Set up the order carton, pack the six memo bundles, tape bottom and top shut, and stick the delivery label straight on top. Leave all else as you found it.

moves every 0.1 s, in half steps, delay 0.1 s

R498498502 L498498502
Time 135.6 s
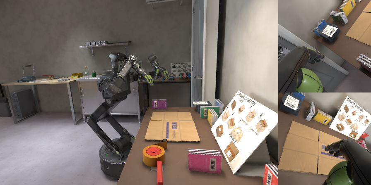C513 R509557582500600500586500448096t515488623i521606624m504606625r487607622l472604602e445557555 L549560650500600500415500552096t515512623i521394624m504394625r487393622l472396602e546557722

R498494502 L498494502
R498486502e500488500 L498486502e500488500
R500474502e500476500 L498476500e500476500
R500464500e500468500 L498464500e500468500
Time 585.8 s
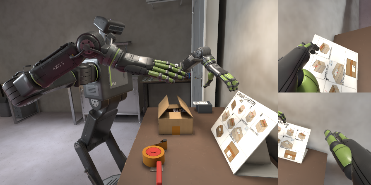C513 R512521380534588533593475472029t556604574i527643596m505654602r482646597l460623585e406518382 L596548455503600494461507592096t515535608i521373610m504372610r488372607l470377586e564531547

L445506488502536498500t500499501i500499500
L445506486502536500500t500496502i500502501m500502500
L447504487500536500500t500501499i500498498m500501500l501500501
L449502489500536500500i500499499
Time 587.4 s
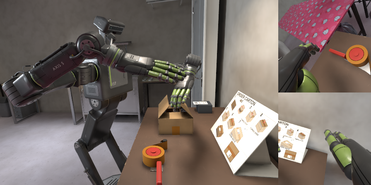C513 R512521380534588533593475472029t556604574i527643596m505654602r482646597l460623585e406518382 L547559441500600498564502577096t515533610i521374610m504374611r488373608l470378587e559539528

L424544481500536500500
L422548481502534500500
L422548481502534500500
L426550482500534500500
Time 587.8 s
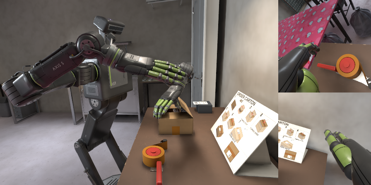C513 R512521380534588533593475473029t556604574i527643596m505654602r482646597l460623585e406518382 L530569436500600499582501557096t515533610i521374610m504374611r488373608l470378587e554543519

L433556485500530500500
L447566489500524500500
L463578493500516500500
L480588499500508500500
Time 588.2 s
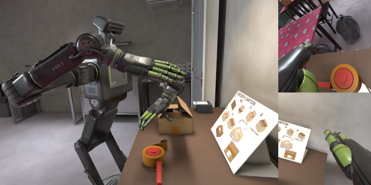C513 R512521380534588533593475472029t556604574i527643596m505654602r482646597l460623585e406518382 L515582432500600500593500536096t515533610i521374610m504374611r488373608l470378587e547549511

L494590501
L499560504
L499520504
hold
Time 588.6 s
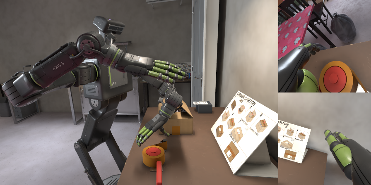C513 R512521380534588533593475472029t556604574i527643596m505654602r482646597l460623585e406518382 L513600431500600500594500533096t515533610i521374610m504374611r488373608l470378587e542556511

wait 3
L500496502
hold
L500496502
hold
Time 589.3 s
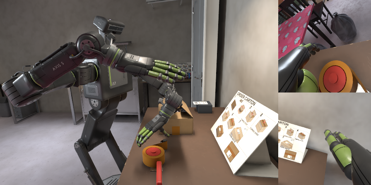C513 R512521380534588533593475472029t556604574i527643596m505654602r482646597l460623585e406518382 L513600431500600500594500533096t515533610i521374610m504374611r488373608l470378587e542557511

hold
L497528506
L497558506
L497564506e486518500
L497554504
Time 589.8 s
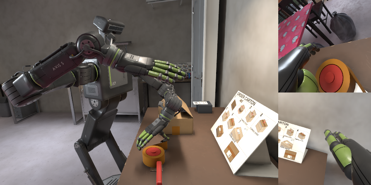C513 R512521380534588533593475472029t556604574i527643596m505654602r482646597l460623585e406518382 L513607432500600500594500533096t515533610i521374610m504374611r488373608l470378587e540559511

L499548504
L499540504
L500522502
Ll500499499
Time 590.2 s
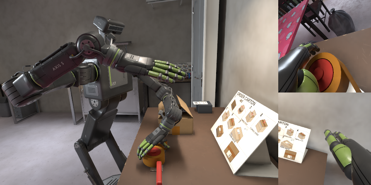C513 R512521380534588533593475472029t556604574i527643596m505654602r482646597l460623585e406518382 L512618432500600500594500533096t515533610i521374610m504374611r488373608l470378587e538562511

hold
hold
Lt500496504i500505504m500504504r500506504l501504505
hold
Li500505504m500504504r500506504l501505505
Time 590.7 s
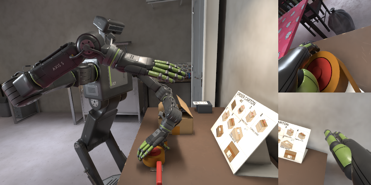C513 R512521380534588533593475472029t556604574i527643596m505654602r482646597l460623585e406518382 L512619432500600500594500533096t515532610i521375611m504374612r488374609l470378587e537563511

Lt500498502i500505504m500505504r500504504l501504504
Lt500498501i500505504m500505504r500504503l501504504
Lt499500500i500505504m500505504r500504503l500504504
Lt500504497i500506504m500505504r500506504l500505504
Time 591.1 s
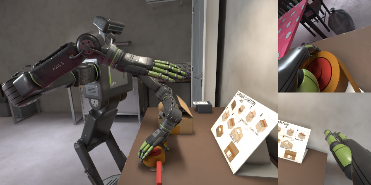C513 R512521380534588533593475472029t556604574i527643596m505654602r482646597l460623585e406518382 L512619432500600500594500533096t516528614i521382617m504381617r488380614l472384593e537563511

Li500501500m500506503l500505504
Lm500506503r500505503l500505504
Lt500501499m500506503r500506503l500505503
Lm500505503r500505503l500504503
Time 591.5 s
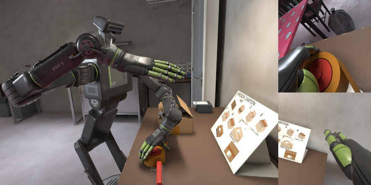C513 R512521380534588533593475472029t556604574i527643596m505654602r482646597l460623585e406518382 L512619432500600500594500533096t516531612i521384618m504387622r488386618l472390598e537563511

Lm500505503r500505503l500506504
Lt500492505i500505502m500502500r500501501l500500501
Lt500479510i499512504m500507500
Lt501464513i499520506m500511500r500499499
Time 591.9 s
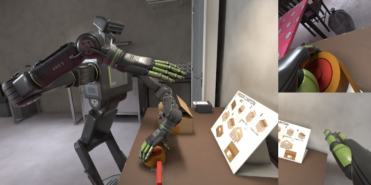C513 R512521380534588533593475472029t556604574i527643596m505654602r482646597l460623585e406518382 L512619432500600500594500533096t515530613i521384618m504391624r488392621l472395602e537563511

Lt502462510i499520505m500512501
Lt503467506i500519505m500515503r500502501l499500500
Lt503464503i499522505m500518502r500506501l500503502
Lt502465502i499523506m500519502
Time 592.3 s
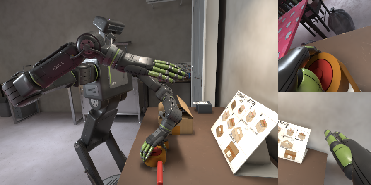C513 R512521380534588533593475472029t556604574i527643596m505654602r482646597l460623585e406518382 L513618432500600500594500533096t515511622i521393621m504394624r488391621l472395602e537562511

Lt500466502i499525506
Lm501520501r500508502
hold
Lt498468502i498528506
hold
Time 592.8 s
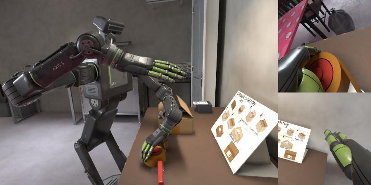C513 R512521380534588533593475473029t556604574i527643596m505654602r482646597l460623585e406518382 L513618432500600500594500533096t517509623i522390621m504394625r487396622l472398604e537562511

Li498529506r501506501
hold
Lt496467501
L497496504
L497488504t495467501
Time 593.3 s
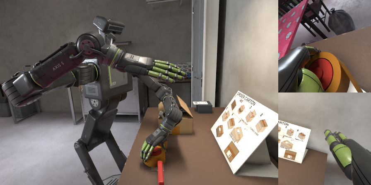C513 R512521380534588533593475472029t556604574i527643596m505654602r482646597l460623585e406518382 L513618432500600500594500533096t518511623i521389621m504393625r487396622l472398604e537562511

L498480502
L500472502t494468501r502508502
L500470502
L500470502t493469501
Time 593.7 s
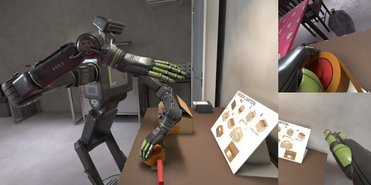C513 R512521380534588533593475472029t556604574i527643596m505654602r482646597l460623585e406518382 L512616432500600500594500533096t518509623i521388620m504392625r487395621l472398604e538562512

L500476502
Lt492469501m502522501
hold
hold
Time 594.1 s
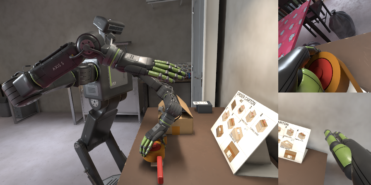C513 R512521380534588533593475472029t556604574i527643596m505654602r482646597l460623585e406518382 L512612432500600500594500533096t517509623i521388620m504392625r487395622l472398604e539561512

hold
L499458504
L497420504t493470501i498532507m501523501r502509502
L497404504
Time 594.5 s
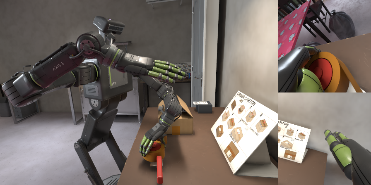C513 R512521380534588533593475472029t556604574i527643596m505654602r482646597l460623585e406518382 L512609432500600500594500533096t516509623i522388620m504392625r488394622l472398604e540560512

L495404503e523460493
L493402505
L493402509
L490400511t493471501i498534506
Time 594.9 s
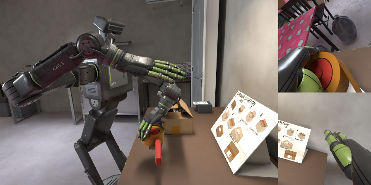C513 R512521380534588533593475472029t556604574i527643596m505654602r482646597l460623585e406518382 L512591432500600500594500533096t515509623i522388620m504392625r488394622l472398604e545552511

L488398511
L484396512
L482394514i498531506r502510502
L482392514
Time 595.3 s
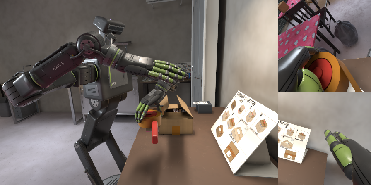C513 R512521380534588533593475472029t556604574i527643596m505654602r482646597l460623585e406518382 L509567434500600500594500533096t515509623i522389620m504392625r488394622l472398604e548543508

L482392514t495471501i498532506
L482392516e506432483
L482400516e511420491
L488438511e508446499
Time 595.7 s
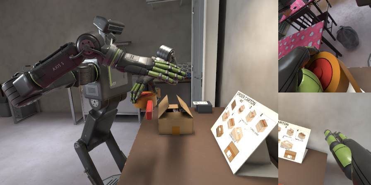C513 R512521380534588533593475472029t556604574i527643596m505654602r482646597l460623585e406518382 L505544437500600500594500533096t515509623i522389620m504392625r488394622l472398604e550531505

L497478506e502482500
Le500496500
Lt496472501i497533506r502511502
hold
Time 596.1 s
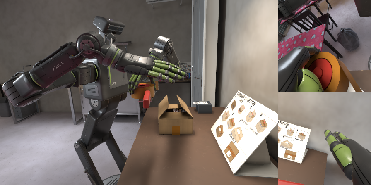C513 R512521380534588533593475472029t556604574i527643596m505654602r482646597l460623585e406518382 L504537438500600500594500533096t515509623i522389620m504392625r488394622l472398604e551523505

B496505506
Lt496472501i498532506 B489514515
B482523526
B475532535
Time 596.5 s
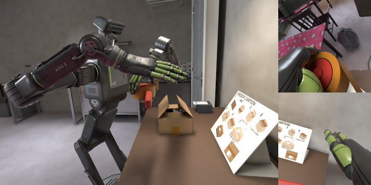C513 R513522381534588534593475473029t556604574i527643596m505654602r482646597l460623585e408518385 L505537439500600501594500534096t516509623i521389620m504392625r488395622l472398604e551523510

B468539543
B463544549
Lt496471501i497533506 B461547553
B460549555
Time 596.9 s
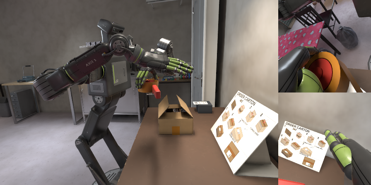C513 R526521410529588537596475485029t556604574i527643596m505654602r482646597l460623585e422518402 L511537467500600500589500545096t516510623i522389620m504392625r488395622l472398604e548524545

L497496495 B460548555
Li498532506 B462545551
B466541546
B472535539
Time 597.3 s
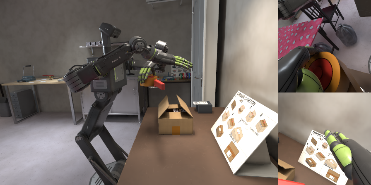C513 R538521457522588542597475502029t556604574i527643596m505654602r482646597l460623585e436518426 L513537509500600500580500560096t517510623i521389620m504392625r488395622l472398604e537523587

B479527531
B486518521
Li498533506r503511502 B493509510
hold
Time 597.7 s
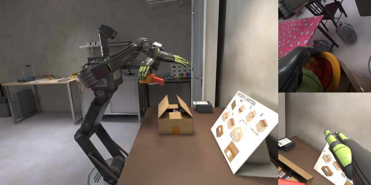C513 R541521482518588544596475512029t556604574i527643596m505654602r482646597l460623585e444519441 L511536532500600500573500568096t517510623i521389620m504392625r488395622l472398604e527523611

hold
hold
hold
hold
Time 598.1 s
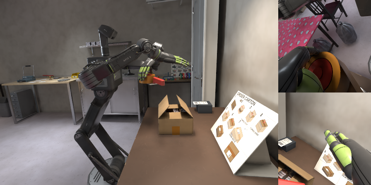C513 R542522481518588544596475512029t556604574i527643596m505654602r482646597l460623585e444518442 L511537531500600501573500568096t517510623i521389620m504392625r488395622l472398604e527523611

hold
hold
hold
hold
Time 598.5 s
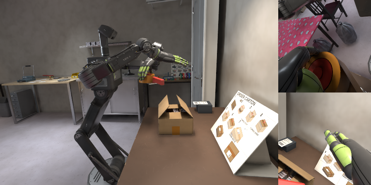C513 R541521483518588544596474512029t556604574i527643596m505654602r482646597l460623585e444518442 L511537532500600500573500568096t517510623i521389620m504392625r488395622l472398604e527523612

Rt507496502i499499502
Rt527473513i498496505m500496503r501500500 L497494506
Rt528439529i496491508m500488506r502498501l502501500
Rt503408539i495490508m499483506r504491505l506501499 Lt494470501m502522501
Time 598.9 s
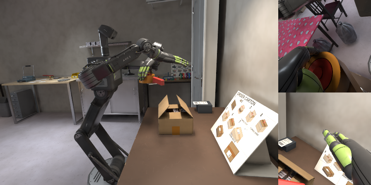C513 R541521482518588544596475512034t564599576i526642598m505653603r483646597l460623585e444518442 L511537532500600500573500568096t517510623i521389620m504392625r488395622l472398604e527523612

R497496504t457396529i496491506m499485502r504489506l508502498
Rt433415507r503488504l507502498
Rt448449493m500494499r501494500l504501499 L498496502
Rt473476489i500499500r500497500
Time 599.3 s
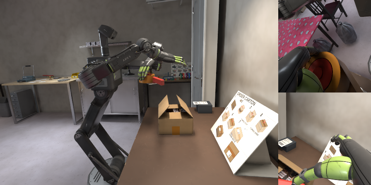C513 R541521482518588544596475512096t544488618i521631607m504634608r487633605l468625583e444518442 L511537532500600500573500568096t517510623i522389620m505392625r488395622l472398604e527523612

Rt491491493
hold
Rt498499498 L505490507501492508500
L517482510505482521500
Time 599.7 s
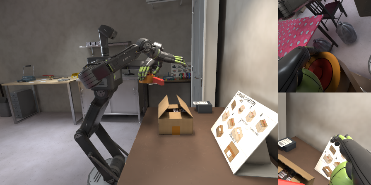C513 R541521482518588544596475512096t517464607i521630607m504630608r487631604l469625584e444518442 L511537532500600500573500568096t517510623i522389620m505392625r488395622l472398604e527523612

L524478513508478527500
L524478513508476527500
L522478513508476527500
L522478515508476527500t495470501i497534506
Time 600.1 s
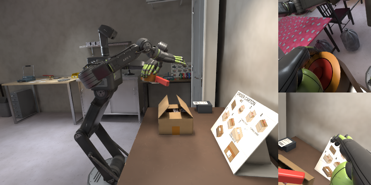C513 R541521482518588544596475512096t516464606i521630607m504630608r487631604l469625583e444518442 L515533534481598504561508579096t517510623i522389620m505392625r488395622l472398604e527524614

L524478515508476527500
L524478515508476527500
L522480515508476527500
L522482515508476527500
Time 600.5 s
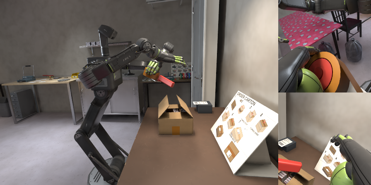C513 R541521482518588544596475512096t516464606i521630607m504630608r487631604l469625583e443518442 L520529537460591505543514589096t517510623i522389620m505392625r488395622l472398604e528524616

L524480515508476527500
L524480515508478527500
L522480515508478527500
L520480515508476527500
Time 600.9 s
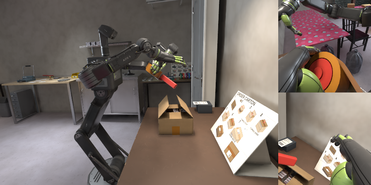C513 R541521482518588544596475512096t516464606i521630607m504630608r487631604l469625583e443518442 L525525539440580502523515596096t517510623i522389620m505392625r488395622l472398604e528525619

L522480515508476527500e501498520
L522480517508476527500
L522480517510476528500
L520482517508476527500
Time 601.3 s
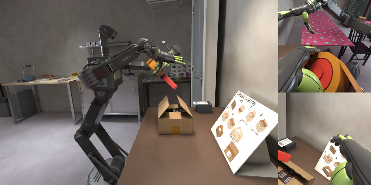C513 R541521482518588544596475512096t516464606i521630607m504630608r487631604l469625583e443518442 L529522541426567496504511599096t516510623i522389620m505392625r488395622l472398604e528526624

R487496520493494493500 L522482517508476527500
R475494547484484486500 L520482517508476527500
R467494564478478481500 L520480517508476527500
R465494566478476481500 L518480519508478527500
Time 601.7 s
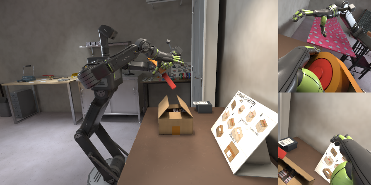C513 R539521487520589540594471519096t516464606i521630607m504630608r487631604l469625583e442518441 L534517544414549483482502598096t516510623i522389620m505392625r488395622l472398604e528528629

R465494564478476481500 L520482519508476527500
R467494564478476481500 L520482517508476529500
R467494564478476481500 L520482517508476529500
R467494566478476481500 L518482517508476527500
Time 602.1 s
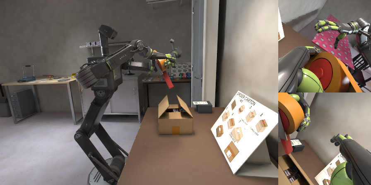C513 R533520498526592530585463538096t516464606i521630607m504630608r487631604l469625583e440518441 L538514547410533472467491594096t516510623i522389620m505392625r488395622l472398604e527530635

R465494566478478481500 L518482519508476527500
R465494566478478481500 L518480519510476528500e495494534
R467496564480476481500 L516480518510476528500e495492534
R469496562480476481500 L516482518508476527500e493496533
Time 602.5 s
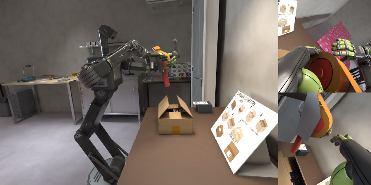C513 R525520513537591519569460561096t516464606i521630607m504630608r487631604l469625583e443518442 L544509550412514455453474584096t516510623i522389620m505392625r488395621l472398604e526530642

R471496561478476481500 L518482517508476527500e491496533
R476496557478476481500 L518482517508478529500e494490529
R480498556478478481500 L516480518508478529500e492492531
R484498554478478481500 L514480518508476527500
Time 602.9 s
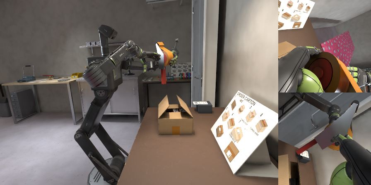C513 R521519524546588512553462576096t516464606i521630607m504630608r487631604l469625583e450518443 L548506552419501442446460574096t516510623i522389620m505392625r488395621l472398604e525529650

R489498551478476481500 L516478518508476527500
R493498550478476481500e550494517 L516480516508476527500
R498500546478478481500e550492519 L514480516510476528500
R502500545478478481500e552494521 L514480516510476528500
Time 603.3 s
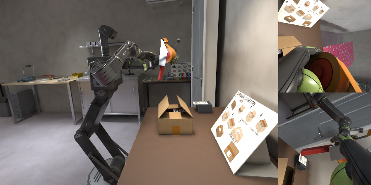C513 R519519535557582507533469589096t516464606i521630607m504630608r487631604l469625583e460517446 L552502555432489428445443561096t516510623i522389620m505392625r488395621l472398604e523526657

R502500545480476481500e551496525 L514478514508476529500t497470501i497533506r502511503
R502498543480476481500e549496525 L514478514508476529500
R502500543478478481500e547494529 L514478514508476527500
R502500543479478479500e544490530 L512478514508476527500r502510502
